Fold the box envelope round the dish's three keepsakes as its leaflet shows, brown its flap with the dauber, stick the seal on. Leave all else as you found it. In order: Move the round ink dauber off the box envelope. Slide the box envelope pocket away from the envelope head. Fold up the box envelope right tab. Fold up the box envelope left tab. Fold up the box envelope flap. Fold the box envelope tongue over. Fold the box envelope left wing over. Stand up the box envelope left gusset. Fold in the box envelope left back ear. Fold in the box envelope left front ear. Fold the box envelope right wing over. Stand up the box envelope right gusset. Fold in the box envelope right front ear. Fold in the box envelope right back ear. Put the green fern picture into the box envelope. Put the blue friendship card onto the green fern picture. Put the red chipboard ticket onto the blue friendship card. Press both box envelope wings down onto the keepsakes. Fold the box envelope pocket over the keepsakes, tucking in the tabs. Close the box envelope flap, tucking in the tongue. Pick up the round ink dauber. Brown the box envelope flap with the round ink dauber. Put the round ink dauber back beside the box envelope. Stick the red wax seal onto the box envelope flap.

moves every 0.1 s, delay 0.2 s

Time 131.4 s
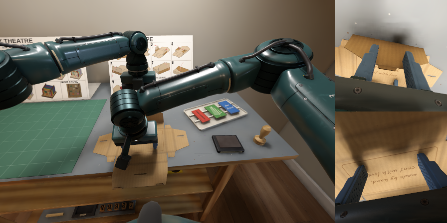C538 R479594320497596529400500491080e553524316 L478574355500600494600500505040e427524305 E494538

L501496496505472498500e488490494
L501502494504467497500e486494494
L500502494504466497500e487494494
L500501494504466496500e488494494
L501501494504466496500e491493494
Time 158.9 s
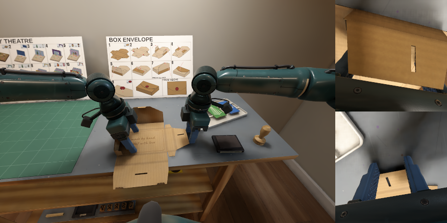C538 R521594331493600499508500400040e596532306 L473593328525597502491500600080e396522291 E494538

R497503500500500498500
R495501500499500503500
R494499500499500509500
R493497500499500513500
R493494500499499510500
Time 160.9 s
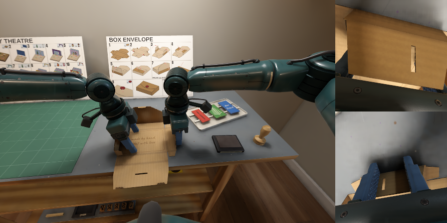C538 R510594330506600500508500400040e580528313 L473593328525597502491500600080e396522291 E494538

R493491500500500502500
R490490500499500504500
R485492500499499507500
R481494499499499509500
R477497498499500509500
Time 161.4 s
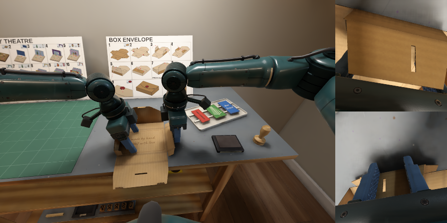C538 R508590330504600500508499400040e578527313 L473593328525597502491500600080e396522291 E494538

R475499498499500507500
R477501499499500505500e489500503
R481505499500500504500
R488509500500500502500
R494512500
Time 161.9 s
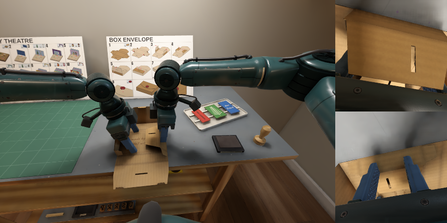C538 R496589329491600499509499400040e575529314 L473593328526597502491500600080e396522291 E494538

R497510500
hold
hold
hold
hold
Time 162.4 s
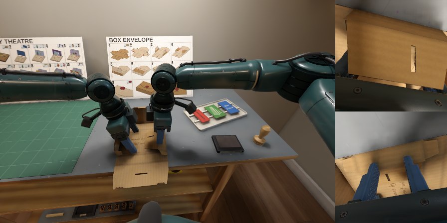C538 R494591329489599499509500400040e573530315 L473593328525597502491500600080e396522291 E494538

hold
hold
hold
hold
hold
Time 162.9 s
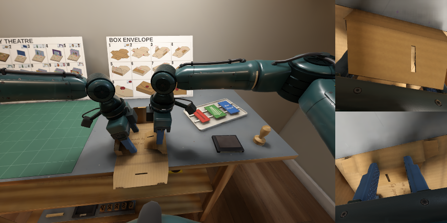C538 R494591329489599499509500400040e573530315 L473593328525597502491500600080e396522291 E494538

hold
hold
hold
hold
hold
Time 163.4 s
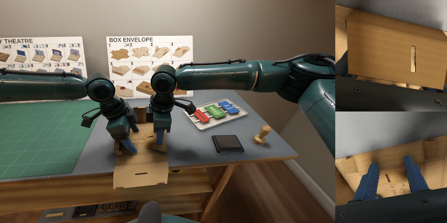C538 R493592329489599499509500400040e573530315 L473593328525597502491500600080e396522291 E494538

R505495501
R510486501500500499500
R518484502500500498500
R524488503500500496500
R526493504501500493500
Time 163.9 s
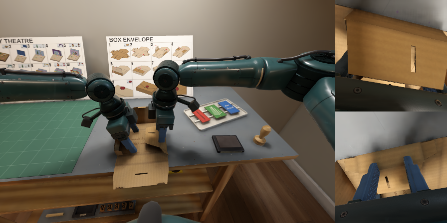C538 R496588329490599499509500400040e575529314 L473593328525597502491500600080e396522291 E494538

R523497503501502492488
R516501496500515495500e506492496
R509504489499529498500e507492496
R505504485499535500500
R505504485500536500500
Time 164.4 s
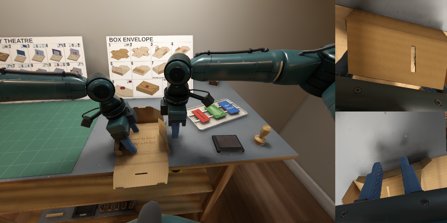C538 R508585328500600500493500400028e581525312 L473593328525597502491500600080e396522291 E494538

R505504485500537500500
R505504485499537500500e506494496
R505505483499536500500e506493496
R506506482500536500500e506495496
R505507484500536501500e506495496
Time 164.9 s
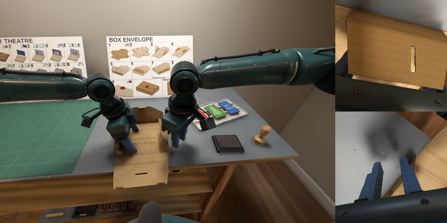C538 R510587319500600500430500428028e584522310 L473593328525597502491500600080e396522291 E494538

R504508487499536501500
R503509493499531500500
R502512497500524500500
R500509499500514500500
hold
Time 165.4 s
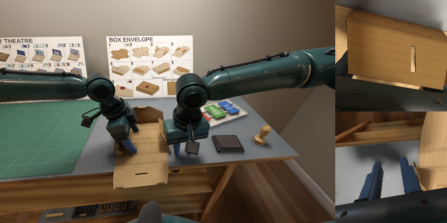C538 R513591312499600500401499483028e586520308 L473593328525597502491500600080e396522291 E494538

R500500501499501500500
hold
R500501501500500500500
hold
R498501500
R488501500
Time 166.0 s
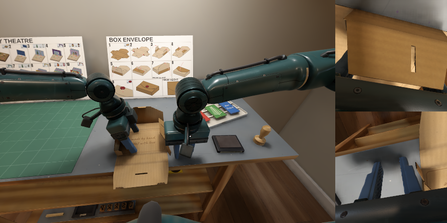C538 R513593312499600500400499492028e586521308 L473593328525597502491500600080e396522291 E494538

R478502500500501500500
R478502499
R484501499
R488500501
R490500503
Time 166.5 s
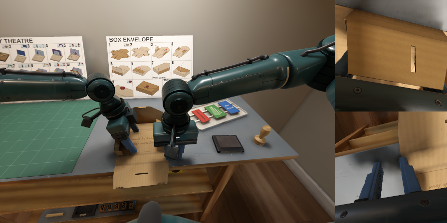C538 R505593311500600500400500493028e579521311 L473593328526597502491500600080e396522291 E494538

R493501507
R496501510
R498500511
R499500511
hold
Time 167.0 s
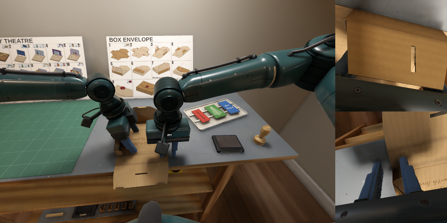C538 R501593314500600500400500493028e575522313 L473593328526597502491500600080e396522291 E494538

R500501503
hold
R500501501500500500472
hold
hold
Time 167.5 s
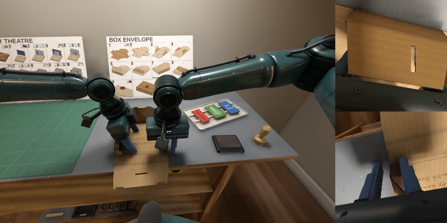C538 R501593316499600500400499492028e574522313 L473593328526597502491500600080e396522291 E494538

hold
hold
hold
hold
hold
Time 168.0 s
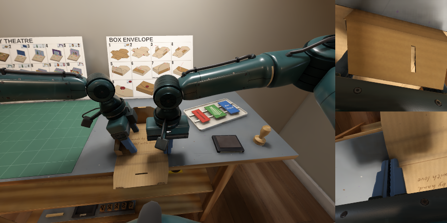C538 R501593316499600500400499492002e574522313 L473593328526597502491500600080e396522291 E494538

R500501501500501500540
R500501501500501500540
R500501501499500500540
R500501501499500500532
R500500501500500500500
Re499496499
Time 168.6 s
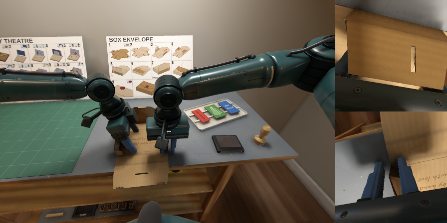C538 R501593316499600500400499493027e575522313 L473593328526597502491500600080e396522291 E494538

hold
hold
R499493501500500500504
R498480502
R497477514
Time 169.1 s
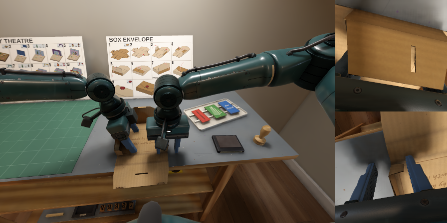C538 R501593316500600500400500493050e574521313 L473593328526597502491500600080e396522291 E494538

R495487534
R493497548
R494500554e484506505
R496501552
R498501545
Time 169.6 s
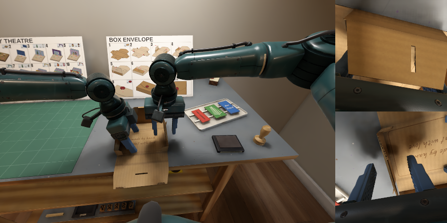C538 R499585332499600500400499493050e572520313 L473593328526597502491500600080e396522291 E494538

R510501533500500500478
R529501519
R535505508
R524512503e520501496
R509518501
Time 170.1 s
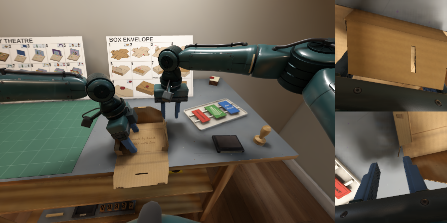C538 R506585350499600500400499493033e570524314 L473593328526597502491500600080e396522291 E494538

R500519500
R492515498
R482507497
R478502497
R481501498
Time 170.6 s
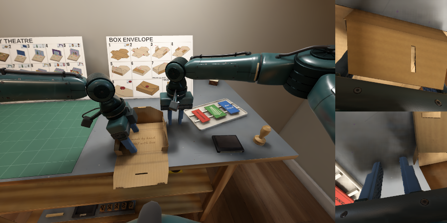C538 R508593349499600500400499493028e575527314 L473593328526597502491500600080e396522291 E494538

R486501498
R489501497
R492501495
R496500493
R499500491
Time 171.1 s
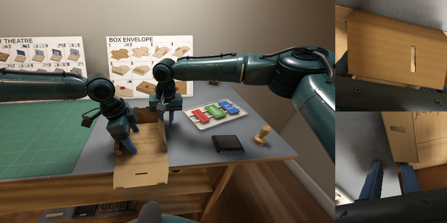C538 R499593347500600500400500493028e567527316 L473593328526597502491500600080e396522291 E494538

R500501491
R500501493
hold
hold
R501501500500500500472
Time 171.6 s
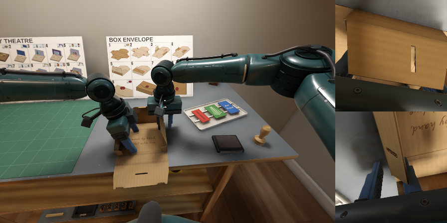C538 R499593343499600500400499493028e568527315 L473593328526597502491500600080e396522291 E494538

hold
R500501501
hold
hold
hold
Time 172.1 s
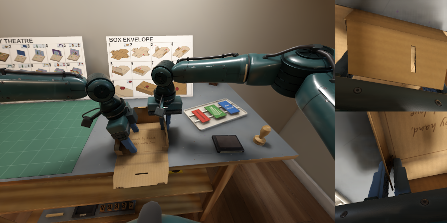C538 R499593343499600500400499493006e568527315 L473593328526597502491500600080e396522291 E494538

hold
hold
R501501502500500499540
R501501501500500499540
R501501501500500500540
R500501501499499500532
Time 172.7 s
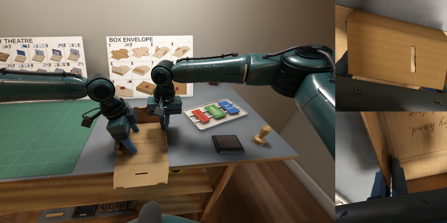C538 R499593343500600500400500493009e568527315 L473593328526597502491500600080e396522291 E494538

hold
R500501500500500500500
hold
R500501501
hold
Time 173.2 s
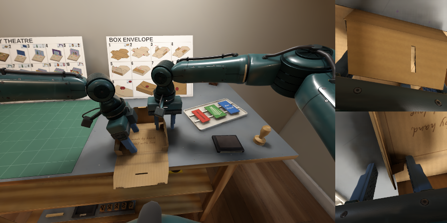C538 R499593342499600500400499493046e568527315 L473593328526597502491500600080e396522291 E494538

hold
hold
hold
hold
R499501502
hold
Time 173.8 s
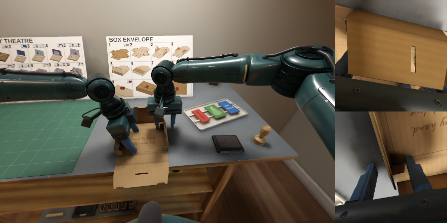C538 R499593343499600500400499493046e568527315 L473593328526597502491500600080e396522291 E494538

R500501501
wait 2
R500483500e501488497
R502466501500500500528e503481495
R510463505500497500500e509483494
R521472510499494500500e516489494 L499510500
